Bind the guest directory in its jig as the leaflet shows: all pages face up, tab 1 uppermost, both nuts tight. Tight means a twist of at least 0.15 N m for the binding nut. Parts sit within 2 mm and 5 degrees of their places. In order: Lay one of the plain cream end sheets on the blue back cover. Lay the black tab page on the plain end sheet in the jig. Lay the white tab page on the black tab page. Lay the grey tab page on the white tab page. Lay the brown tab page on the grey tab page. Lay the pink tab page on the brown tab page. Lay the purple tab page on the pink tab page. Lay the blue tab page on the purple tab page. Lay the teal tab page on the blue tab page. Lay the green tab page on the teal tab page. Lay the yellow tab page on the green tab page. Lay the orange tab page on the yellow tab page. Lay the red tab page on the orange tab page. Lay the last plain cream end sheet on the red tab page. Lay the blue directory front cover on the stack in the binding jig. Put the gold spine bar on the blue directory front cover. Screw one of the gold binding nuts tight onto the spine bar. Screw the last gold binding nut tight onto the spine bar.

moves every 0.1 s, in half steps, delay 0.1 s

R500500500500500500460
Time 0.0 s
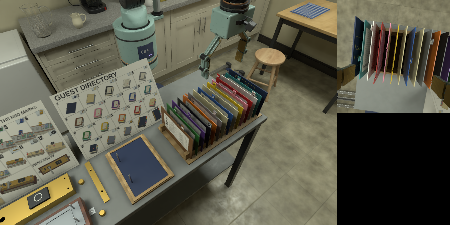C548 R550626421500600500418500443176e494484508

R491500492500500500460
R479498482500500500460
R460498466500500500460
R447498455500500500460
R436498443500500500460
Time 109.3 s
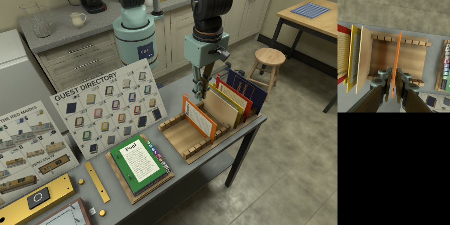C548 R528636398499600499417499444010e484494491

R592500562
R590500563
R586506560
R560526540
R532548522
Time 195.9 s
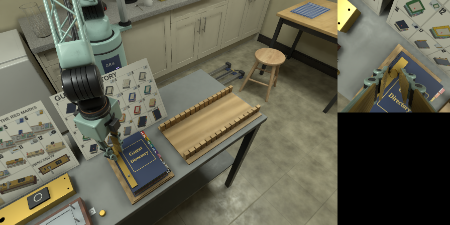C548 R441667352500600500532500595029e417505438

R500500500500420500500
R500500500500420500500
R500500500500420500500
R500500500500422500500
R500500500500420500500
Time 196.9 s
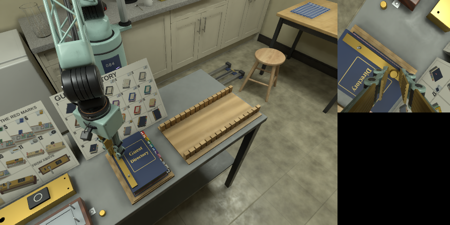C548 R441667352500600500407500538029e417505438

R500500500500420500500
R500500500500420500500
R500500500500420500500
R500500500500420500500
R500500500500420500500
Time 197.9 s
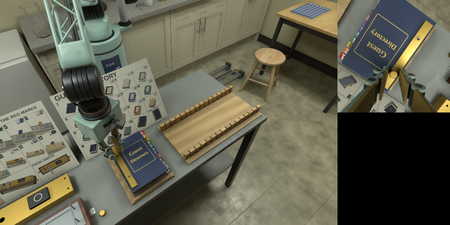C548 R441667352500600500458500409029e417505437

R500500500498420499500
R499500502500420500500
R500500500500420500500
R500500500500420500500
R498500499500422500500
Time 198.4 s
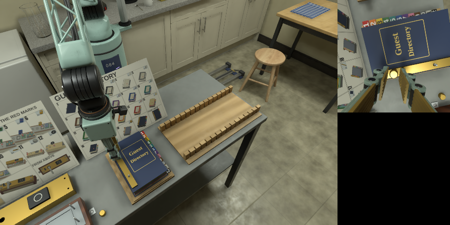C548 R441667352500600500532500405029e417505438

R500502500500422500500
R500500500500420500500
R500500500500420500500
R500500500500420500500
R500500500500422500500
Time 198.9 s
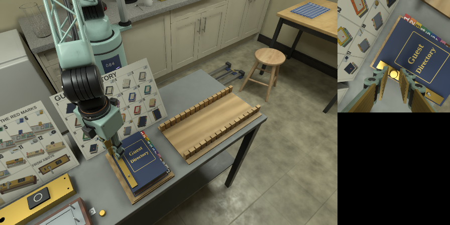C548 R441667352500600500588500453029e417505437

R500500500500422500500
R500500500500438500500
R500500500500470500500
hold
hold
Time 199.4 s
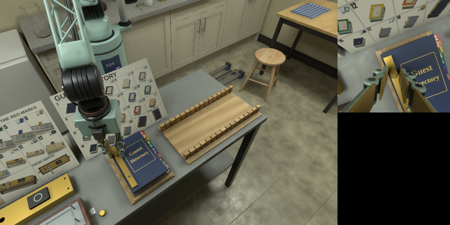C548 R441667352500600500599500510029e417505437

R500500500500500500471
hold
hold
hold
hold
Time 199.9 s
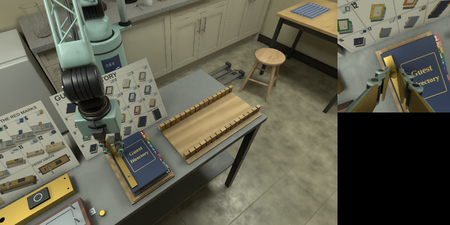C548 R441667352500600500599500510020e417505437

hold
R500500500500520500500
R500500500500552500500
R500500500500572500500
R500500500500578500500
R500500500500580500500
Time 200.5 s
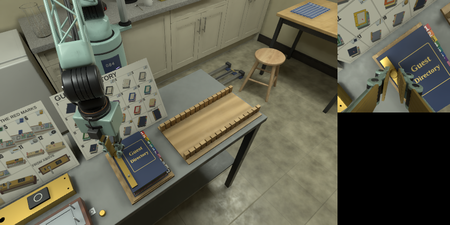C548 R441667352500600500597500477020e417505437

R500500500500580500500
R500500500500580500500
R500500500500580500500
R500500500500578500500
R500500500500580500500
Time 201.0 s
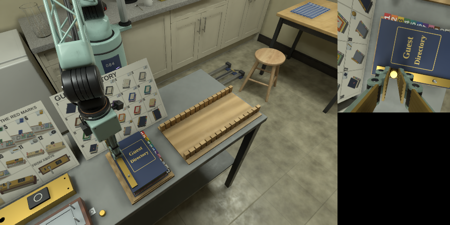C548 R441667352500600500555500416020e417505437

R500500500500580500500
R500500500500580500500
R500500500500578500500
R500500500500580500500
R500500500500580500500
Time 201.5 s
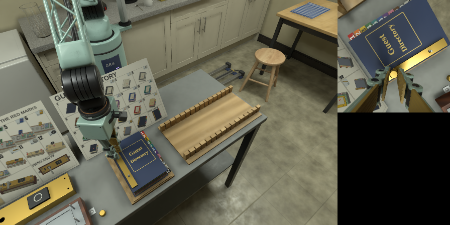C548 R441667352500600500483500401020e417505437

R500500500500580500500
R500500500500580500500
R500500500500580500500
R500500500500580500500
R500500500500578500500
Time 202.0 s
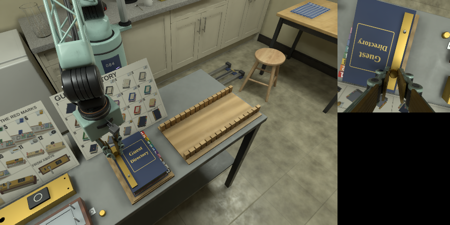C548 R441667352500600500419500441020e417505438

R500500500500580500500
R500500500500580500500
R500500500500580500500
R500500500500580500500
R500500500500580500500
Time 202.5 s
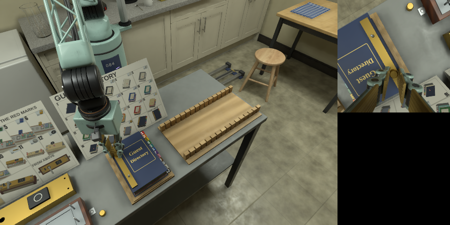C548 R441667352500600500401500512020e417505438

R500500500500580500500
R500500500500580500500
R500500500500580500500
R500500500500578500500
R500500500500578500500
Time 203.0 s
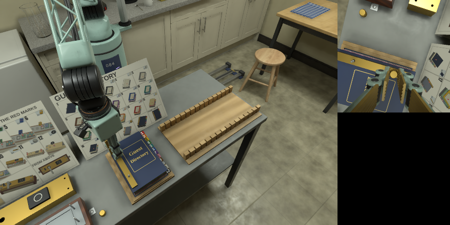C548 R441667352500600500437500577020e417505438

R500500500500580500500
R500500500500580500500
R500500500500580500500
R500500500500580500500
R500500500500580500500
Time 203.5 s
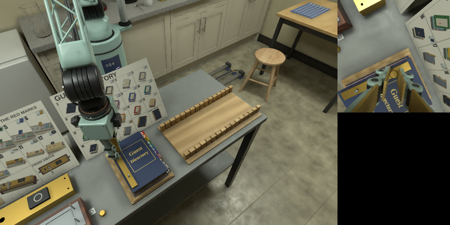C548 R441667352500600500506500600020e417505438

R500500500500580500500
R500500500500580500500
R500500500500580500500
R500500500500580500500
R500500500500562500500
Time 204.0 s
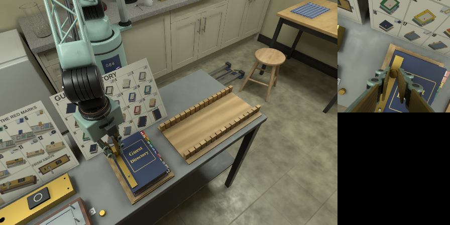C548 R441667352500600500574500568020e417505437

R500500500500528500500
R500500500500506500500
hold
hold
R500500500500500500515
R500500500500500500509
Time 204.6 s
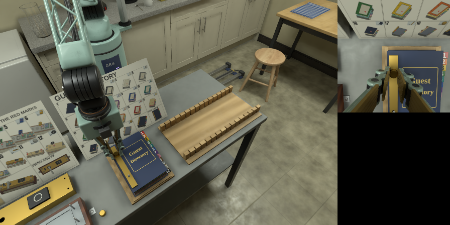C548 R441667352500600500589500545020e417505437

hold
hold
R500500500500482500500
R500500500500450500500
R500500500500426500500
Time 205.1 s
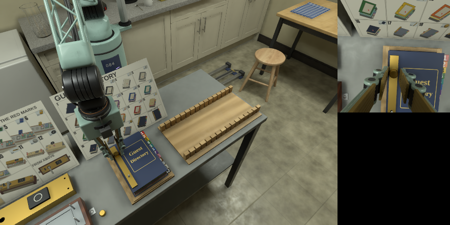C548 R441667352500600500584500554029e417505437

R500500500500420500500
R500500500500420500500
R500500500500420500500
R500500500500420500500
R500500500500422500500
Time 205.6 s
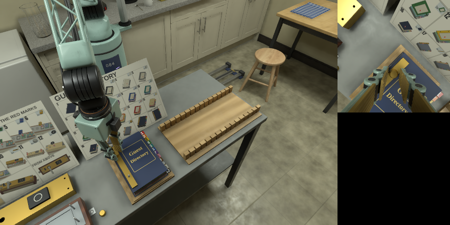C548 R441667352500600500525500597029e417505437

R500500500500420500500
R500500500501420498500
R500500500501420498500
R500500500500420500500
R500500500500422500500
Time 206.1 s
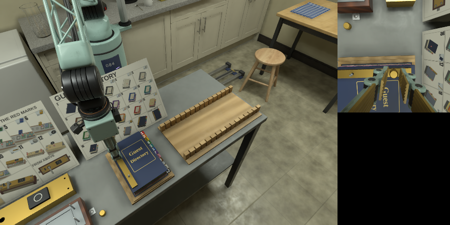C548 R441667352500600500451500587029e417505437

R500500500500422500500
R500500500500420500500
R500498500500420500500
R500500500500420500500
R500500500500422500500
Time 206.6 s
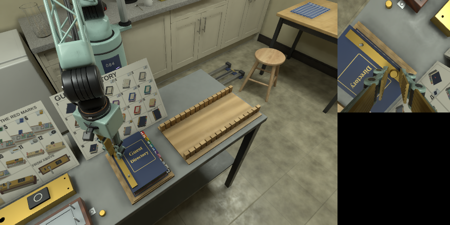C548 R441667352500600500405500530029e417505437

R500500500500420500500
R500500500500420500500
R500500500500422500500
R500500500500422500500
R500500500500420500500
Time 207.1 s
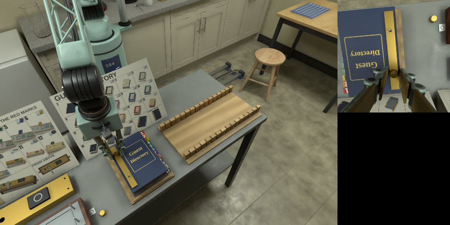C548 R441667352500600500410500457029e417505437

R500500500500420500500
R500500500500420500500
R500500500500420500500
R501500498500420500500
R500500500500420500500
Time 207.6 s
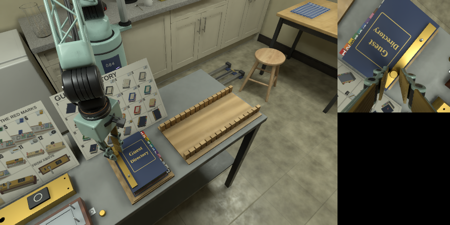C548 R441667352500600500465500406029e417505437

R500500500500420500500
R500500500500422500500
R500500500500422500500
R500500500500420500500
R500500500500420500500
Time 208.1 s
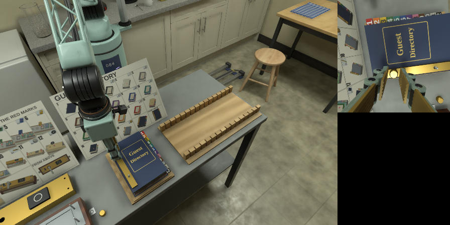C548 R441667352500600500539500408029e417505437

R500500500500420500500
R500500500500422500500
R500500500500422500500
R500500500500420500500
R500500500500420500500
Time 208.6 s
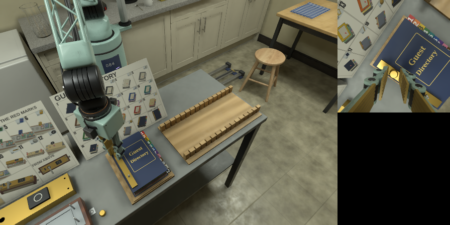C548 R441667352500600500588500453029e417505437

R500500500500420500500
R500500500501440498500
R500500500501472498500
R500500500500494500500
R500500500
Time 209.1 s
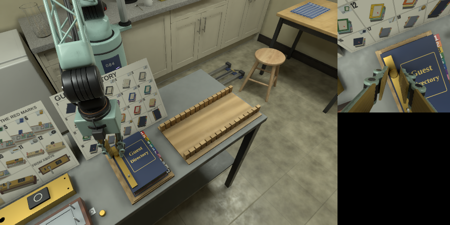C548 R441667352500600500599500510029e417505437

R500500500500500500471
hold
R500500500
hold
hold
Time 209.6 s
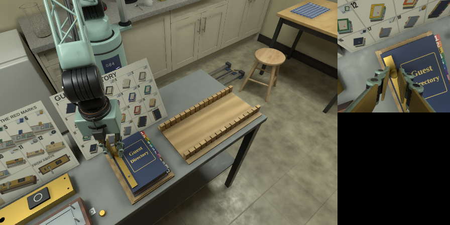C548 R441667352500600500599500510021e417505437

hold
R500500500500520500500
R500500500500552500500
R500500500500572500500
R500500500500578500500
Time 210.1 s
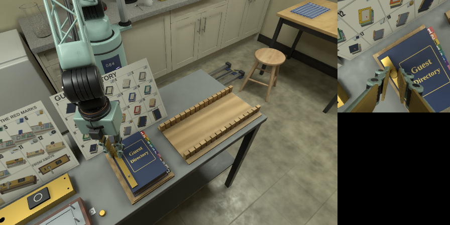C548 R441667352500600500599500485021e417505437

R500500500500580500500
R500500500500580500500
R500500500500580500500
R500500500500580500500
R500500500500580500500
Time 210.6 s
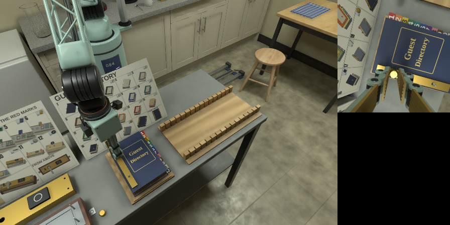C548 R441667352500600500561500421021e417505437

R500500500500580500500
R500500500500580500500
R500500500500580500500
R500500500500580500500
R500500500500580500500
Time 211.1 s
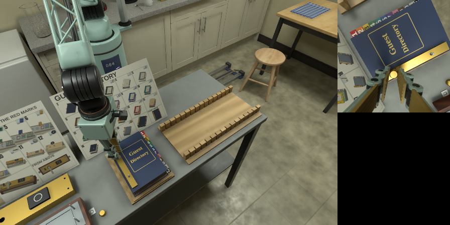C548 R441668352500600500490500401021e417505437

R500500500500580500500
R500500500500578500500
R500500500500580500500
R500500500500580500500
R500500500500580500500
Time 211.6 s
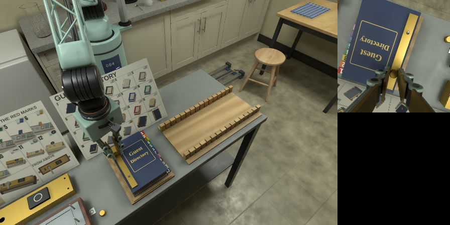C548 R441668352500600500424500435021e417505437

R500500500500580500500
R500500500500580500500
R500500500500580500500
R500500500500578500500
R500500500500580500500
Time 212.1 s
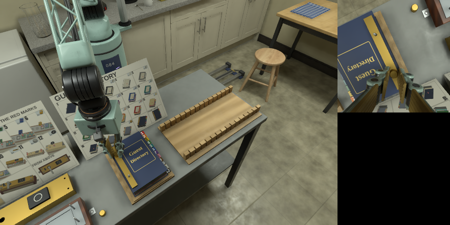C548 R441668352500600500400500505021e417505438

R500500500500580500500
R500500500500580500500
R500500500500578500500
R500500500500580500500
R500500500500580500500
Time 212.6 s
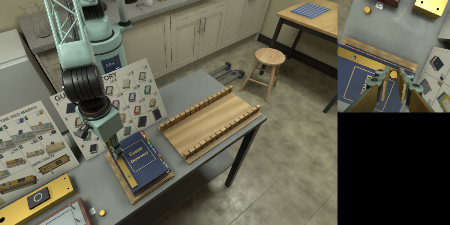C548 R441668352500600500430500572021e417505437

R500500500500580500500
R500500500500580500500
R500500500500580500500
R500500500500578500500
R500500500500580500500
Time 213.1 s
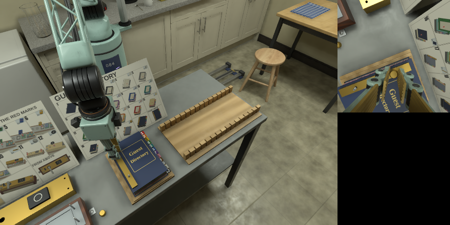C548 R441668352500600500499500600021e417505437

R500500500500580500500
R500500500500580500500
R500500500500580500500
R500500500500580500500
R500500500500580500500
